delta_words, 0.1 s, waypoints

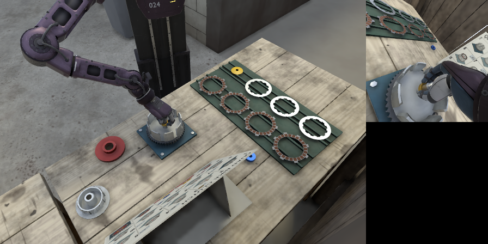R -104 714 582, 0 100 2, 89 1 -45, 18, tips 13 22 104, 19 51 105, 5 55 105, -9 36 47, -18 35 43. Base. Camera 792, -4 78 62, 100 5 0

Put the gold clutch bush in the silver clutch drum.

R left 1 down 9 away 1 tipaway 0 close 14t500517495i499493498m500490496r500499501l500500500 B500501500
